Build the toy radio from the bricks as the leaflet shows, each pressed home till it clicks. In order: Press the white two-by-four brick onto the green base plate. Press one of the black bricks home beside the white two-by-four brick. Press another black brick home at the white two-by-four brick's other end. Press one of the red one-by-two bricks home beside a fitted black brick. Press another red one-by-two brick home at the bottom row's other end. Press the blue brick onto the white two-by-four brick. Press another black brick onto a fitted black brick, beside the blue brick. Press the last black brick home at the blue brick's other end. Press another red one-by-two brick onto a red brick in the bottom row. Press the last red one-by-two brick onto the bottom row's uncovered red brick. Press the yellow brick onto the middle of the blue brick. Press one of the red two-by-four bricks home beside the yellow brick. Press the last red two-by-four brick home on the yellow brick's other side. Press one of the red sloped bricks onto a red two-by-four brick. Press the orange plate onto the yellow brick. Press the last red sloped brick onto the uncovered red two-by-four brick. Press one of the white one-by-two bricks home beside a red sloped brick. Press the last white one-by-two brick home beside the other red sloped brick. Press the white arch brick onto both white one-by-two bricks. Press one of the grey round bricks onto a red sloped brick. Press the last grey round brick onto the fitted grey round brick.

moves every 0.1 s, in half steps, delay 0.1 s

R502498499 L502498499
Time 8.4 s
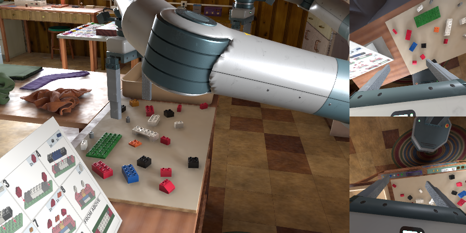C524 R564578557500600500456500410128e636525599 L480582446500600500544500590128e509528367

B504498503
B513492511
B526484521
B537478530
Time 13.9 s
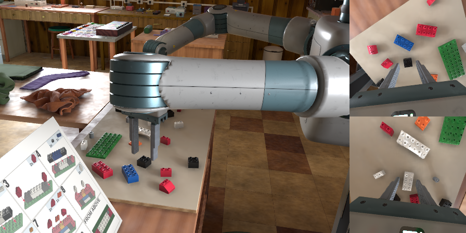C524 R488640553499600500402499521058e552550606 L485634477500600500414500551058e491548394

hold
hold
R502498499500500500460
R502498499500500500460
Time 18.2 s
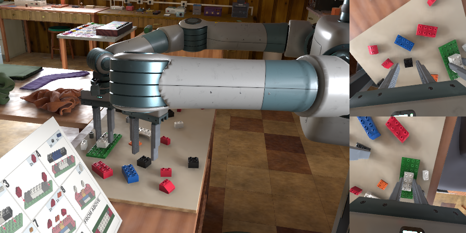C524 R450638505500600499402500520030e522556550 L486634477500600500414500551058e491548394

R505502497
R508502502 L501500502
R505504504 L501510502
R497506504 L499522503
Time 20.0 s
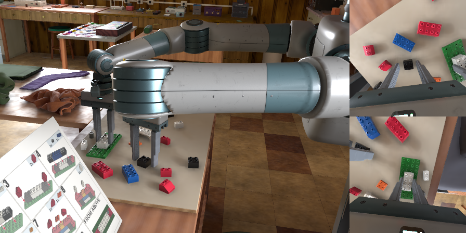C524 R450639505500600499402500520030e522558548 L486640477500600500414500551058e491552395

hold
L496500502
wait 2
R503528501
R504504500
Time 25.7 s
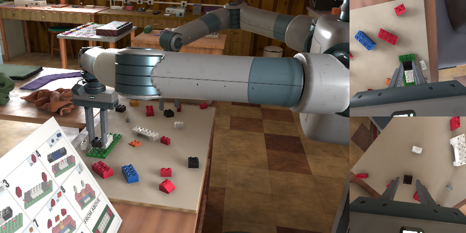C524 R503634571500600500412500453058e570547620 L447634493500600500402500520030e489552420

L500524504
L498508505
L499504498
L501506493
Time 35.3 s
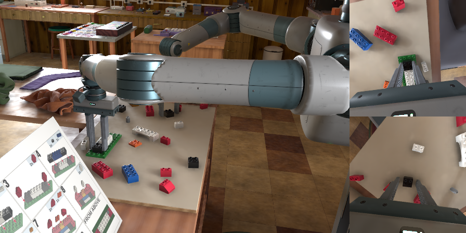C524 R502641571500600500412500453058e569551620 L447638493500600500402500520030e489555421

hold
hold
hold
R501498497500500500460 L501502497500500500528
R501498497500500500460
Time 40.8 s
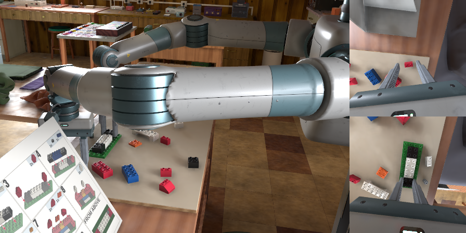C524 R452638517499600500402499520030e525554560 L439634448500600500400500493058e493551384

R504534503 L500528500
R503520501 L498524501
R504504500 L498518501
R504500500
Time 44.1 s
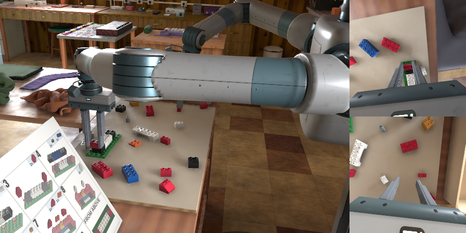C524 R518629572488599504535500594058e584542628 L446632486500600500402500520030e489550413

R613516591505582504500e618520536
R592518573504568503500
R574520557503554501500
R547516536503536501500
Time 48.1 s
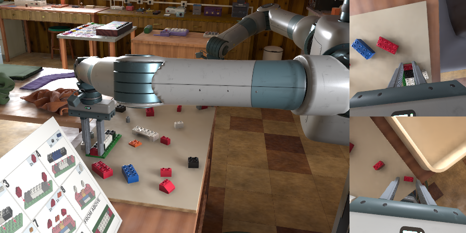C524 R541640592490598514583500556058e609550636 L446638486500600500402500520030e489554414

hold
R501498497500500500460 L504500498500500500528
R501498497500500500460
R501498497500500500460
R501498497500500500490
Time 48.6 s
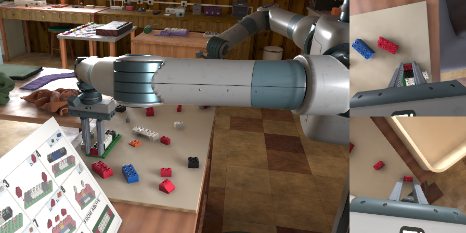C524 R541640592490598514583500555030e609550636 L446638486500600500402500519030e489554414

R501498497500500500490
R501498497500500500490
R501492497500498500500 L501492497500502500500
R496464493500494500500 L506468494500514500500
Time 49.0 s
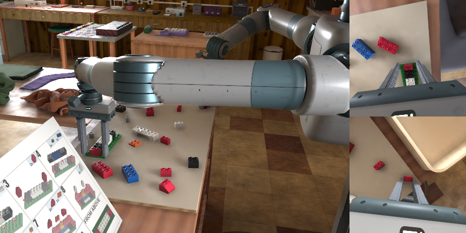C524 R540640591490598514583500556030e609550636 L446639486500600500402500520058e489554414

R482436483500484500500e486468496 L514442488500530500500
R441430455500456500500 L530436475500566500500
R400440425502424499500 L544450460500600500500e505472443
R366458400502400499500 L556470452500626500500e505484434
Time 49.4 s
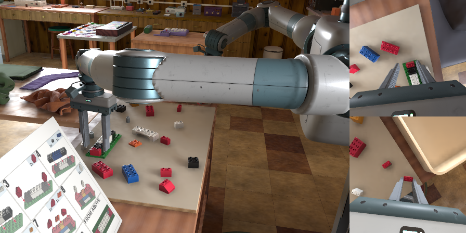C524 R536632588488599513576500565030e607547635 L448631484500600500408500538058e489551411

R348470384500386500500 L558484448502640499500e507486430
R344478380499382503500 L563492448501646497500
R345484377499380503500 L564496447499648498500
R345486377499378503500 L567500448500648500500
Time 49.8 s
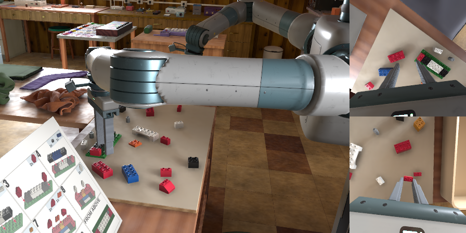C524 R510627569484599504519499598030e580540625 L458629475500600500466500594058e491548397

R344488376499378503500e357500409 L564504447500648500500e512506439
R344494376499378503500e360508401 L564510447500646500500e516508441
R345496377499378503500 L563514448499644498500e513508445
R347502378499380503500 L558514452499634498500e513510449
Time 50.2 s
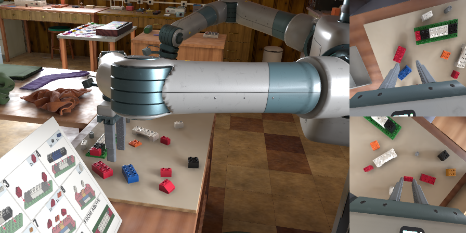C524 R489626553485599494463500593030e563540615 L467630468499600500534500594058e492548389

R352506383499382503500 L554516457499620498500e513508457
R364510392498390501500 L544518464500602500500
R377510403499400503500 L537516471500582500500
R401516422499418503500 L524510482500554500500
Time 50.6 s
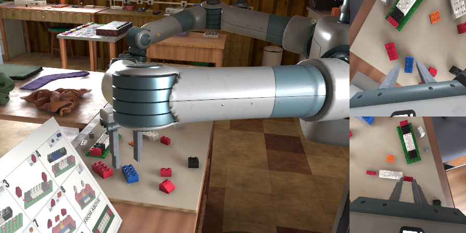C524 R467627535492599486416501554030e543545595 L474633462500600500583500556058e494550381

R423520437499434503500 L515506490
R451524461499458503500
R476524481
R491516496
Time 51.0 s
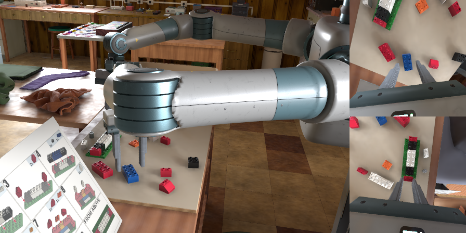C524 R454631525497599483402500521030e531552577 L476634460500600500592500540058e495550378

R498508501
hold
L503498501
hold
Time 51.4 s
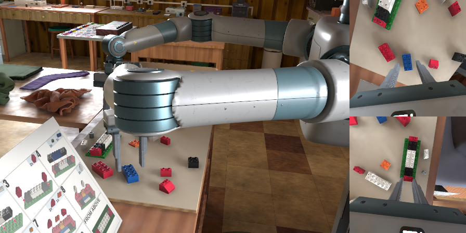C524 R454632525496599483402500520030e531553576 L477634460500600500592500540058e495551378

hold
hold
hold
R504498503 L504498503
R505498504 L502498504
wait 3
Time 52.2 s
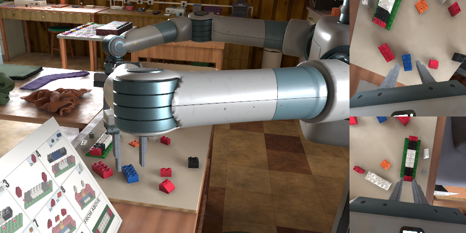C524 R454632525496599483402500520030e531553576 L477634460500600500592500540058e495551379

L503498501
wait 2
R504512500
R506526499
R505538497
R503538496
R503524494
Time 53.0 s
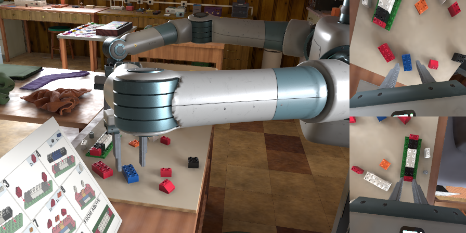C524 R454635525497599483402500520030e531555576 L477634460500600500592500540058e495551379

R506508494
R507500501
R504500507
R498500505
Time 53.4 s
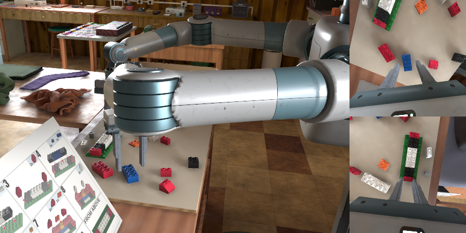C524 R454638525496599483402500521030e531556576 L477634461500600500592500540058e495551379

R496500500
R501502497
R507504496 L501500502
R506516499 L501512502
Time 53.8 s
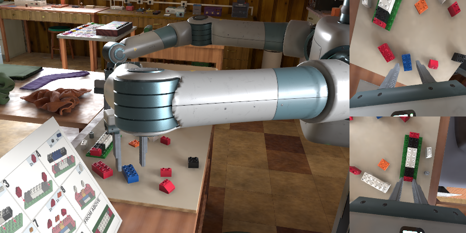C524 R454638525497598483402500520030e531557576 L477634460500600500592500540058e495551379

R503530501 L498524501500502500500
R503532501 L500532500
R503526501 L498532501
R503514501 L498524501
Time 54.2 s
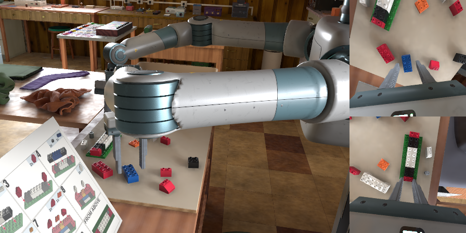C524 R454638525496598482402500520030e531557576 L477637461500600500592500540058e495553379

R503504501 L498516501
R503500501
L501502502
L503498501
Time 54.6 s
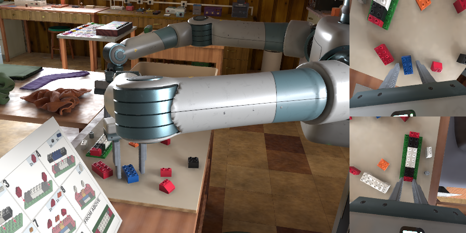C524 R454638525496598483402500520030e531557576 L476640461500600500592500539058e495554380

hold
hold
hold
R503500501500500500528 L503498501500500500460
L503498501500500500460
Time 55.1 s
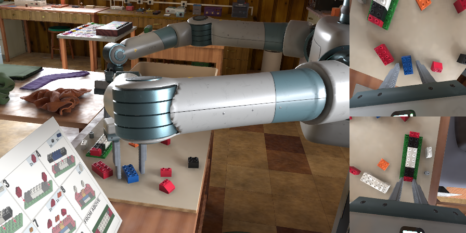C524 R454638525496598483402500520036e531557576 L476640461500600500592500539056e495554379

L503498501500500500460
L503498501500500500469
R503492501 L503494501
R503470510 L500470504
R501446527502502499500 L493444513498504501500
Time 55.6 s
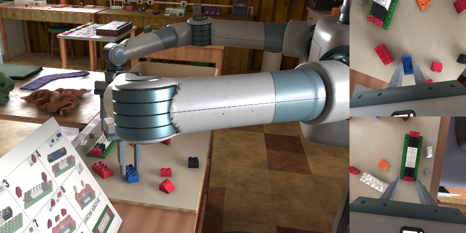C524 R454638525497598483402500520058e531557576 L476640461500600500592500539030e495554379

R500440566506506499500e510460518 L475432546498518501500
R500450609510510497500 L455436584498532501500
R500470646512514498500 L434450618500546500500
R500488666513516495500 L425464634500552500500e471488648
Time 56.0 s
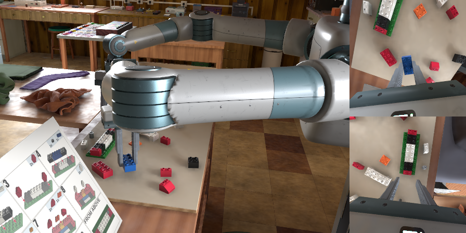C524 R454631532497599486403500523058e532552579 L473632465500600500594500533030e493550384

R500500668514518497500 L422478638501554502500
R499508662516518496500 L425486634501552502500
R502512647514516497500 L431496624502548504500
R503516631513514495500 L439502610502542504500
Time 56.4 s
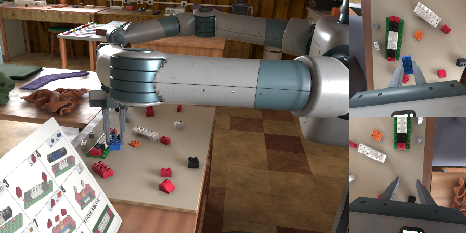C524 R453630558498600493405500531058e536551586 L461628486501600499600499506030e489549407

R503518610511512496500 L449508591502536504500
R501518586 L458510573501530502500
R501512556506506499500 L473514547501520502500
L486516524
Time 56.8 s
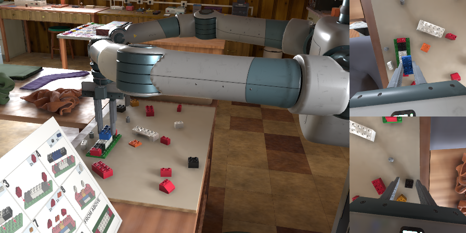C524 R453633576500600498407500537058e537553588 L452628502501600500599499485030e490552426

L495514507
hold
hold
hold
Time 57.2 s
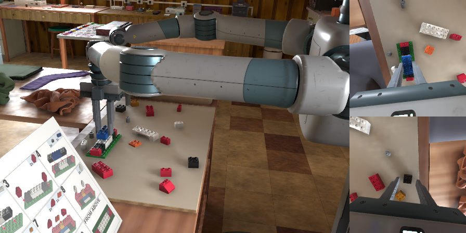C524 R453634580500600500408500539058e537554588 L450631505500600500598500480030e490554430

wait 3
R503498496 L503498496
R502498495
hold
hold
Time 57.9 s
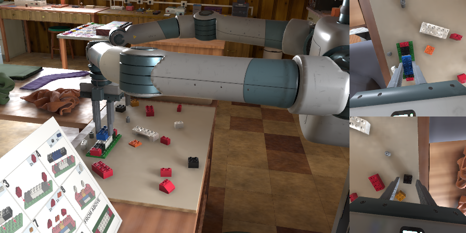C524 R453635580500600500408500539058e537554588 L450631505500600500598500480030e490554430

hold
hold
L501512497e500504509
R504496498 L498522496
L496520500
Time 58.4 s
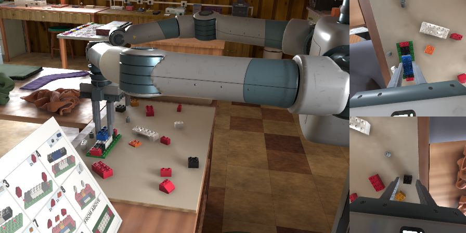C524 R453635580500600500408500539058e537554588 L450632505500600500598500480030e490554430

L496508502
L498502496
L501502493
L506502494
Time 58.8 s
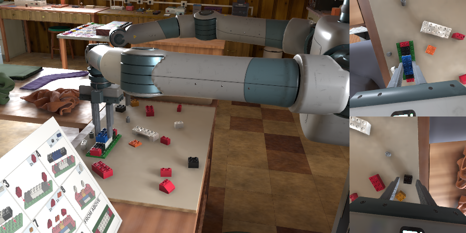C524 R453634580500600500408500539058e537553588 L450633505500600500598500480030e490554431

L508502498
L503502501
L498506501
L499518498
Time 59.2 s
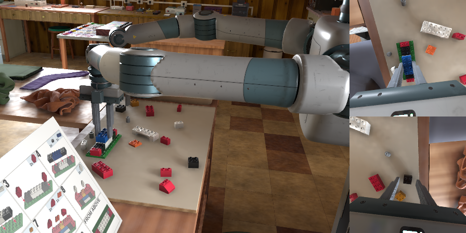C524 R453634580500600500408500539058e537553588 L450633505500600500598500480030e490554430

R504500498 L501532497
R501514497500498500500 L503546496
R500528496 L503556496
R498536496 L503554496
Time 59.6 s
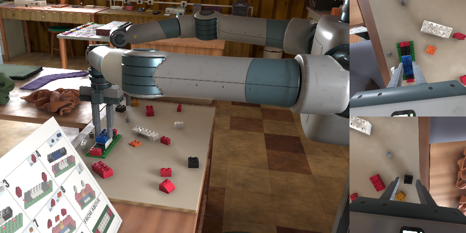C524 R453636579500600500408500538058e537554587 L450634505500600500598500480030e490555431

R497534499 L503550496
R496526500 L503528496
R497518499 L503506496
L503502496
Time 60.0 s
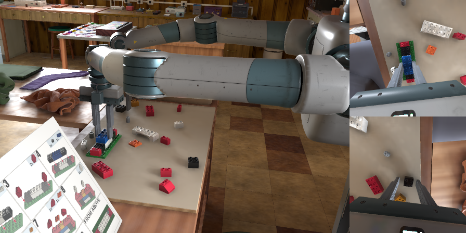C524 R453640579500600500408500538058e536557586 L450634505500600500598500480030e490556431

L503500496
hold
hold
hold
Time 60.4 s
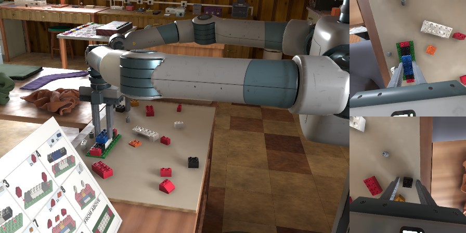C524 R453641579500600500408500538058e537557587 L450634505500600500598500480030e490555430

hold
R502498499500500500460 L504500498500500500528
R502498499500500500460
R504498498500500500460
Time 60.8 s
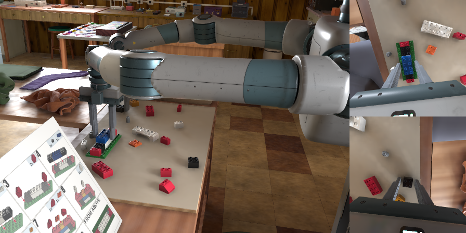C524 R453641579500600500408500538034e537557587 L450634505500600500598500480058e490555430

R504498498500500500490
R503492496500500500490 L504492498
R501464490500500500490 L513466495
R502434474500498500500 L528438489500498500500e498462480
R503422430500494500500 L570430473500494500500e496448447
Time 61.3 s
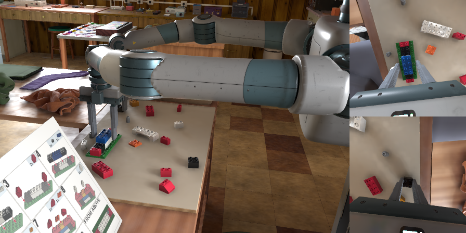C524 R452640579500600500408500538030e537556587 L450633505500600500598500480058e490555430

R503428384500490500500e481454465 L615440456500490500500
R503444342500486500500e470464446 L652466440500488500500
R500454320502484499500e466470430 L671484434500486500500
R501466310500484500500e457480416 L681504431499486498500
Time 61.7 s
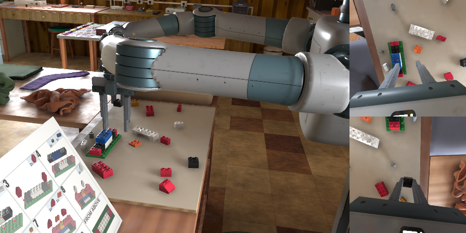C524 R452629566500600500406500534030e535549584 L463624500499600500599501484058e489546419

R501476310500484500500 L686516431499484498500
R502486324500484500500 L684524432498484496500
R502494337500486500500 L680530434501486497500
R502504365498488501500 L669534438501486497500
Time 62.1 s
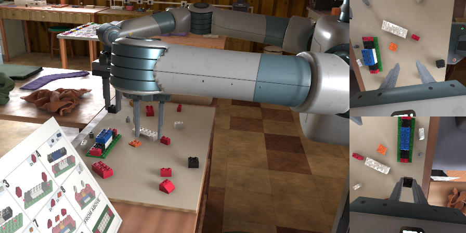C524 R452625537500600501403500526030e529545572 L491625490498600500600502492058e490544406

R502512390498490501500 L653536442501488497500
R502518428 L629536453498490496500
R501520461 L603534464498492496500
R501516486 L569524476
